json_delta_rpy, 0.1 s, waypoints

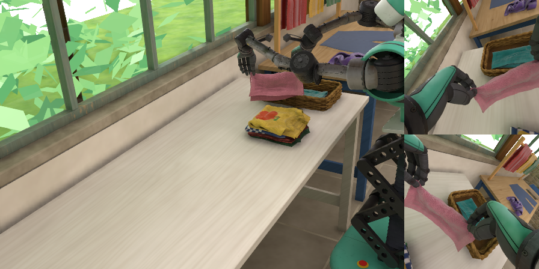R 535 -72 197, 10 9 -99, 69 -72 1, 0, tips 14 44 122, 19 58 125, 4 59 126, -12 52 122, -27 53 110. L 688 31 196, -11 -9 -99, -61 79 -1, 0, tips 18 -45 122, 20 -59 126, 4 -53 124, -12 -50 122, -28 -53 109. Base. Camera -367 1682 880, 57 -69 -45, -79 -61 -7

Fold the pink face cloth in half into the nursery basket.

{"right": {"position": {"x": -3.3, "y": 0.0, "z": -0.7}, "rotation": {"roll": 0.1, "pitch": -0.1, "yaw": -1.1}, "thumb": {"thumb_x": 4.4, "thumb_y": 21.6, "thumb_z": -10.8}, "index": {"index_x": 0.5, "index_y": -15.4, "index_z": -6.2}, "middle": {"middle_x": 0.9, "middle_y": -10.6, "middle_z": -4.6}, "ring": {"ring_x": 0.0, "ring_y": -0.1, "ring_z": 0.0}, "little": {"little_x": -0.1, "little_y": 0.9, "little_z": 0.0}}, "left": {"position": {"x": -0.5, "y": -3.3, "z": 0.5}, "rotation": {"roll": 0.0, "pitch": 0.0, "yaw": -1.0}, "thumb": {"thumb_x": 0.5, "thumb_y": -21.8, "thumb_z": -11.1}, "index": {"index_x": 0.4, "index_y": 17.8, "index_z": -6.5}, "middle": {"middle_x": 0.5, "middle_y": 3.6, "middle_z": -2.5}, "ring": {"ring_x": 0.0, "ring_y": 0.1, "ring_z": 0.0}, "little": {"little_x": -0.1, "little_y": 0.1, "little_z": 0.0}}, "base": {"forward": -0.2, "left": 0.5, "turn_left": -0.1}}
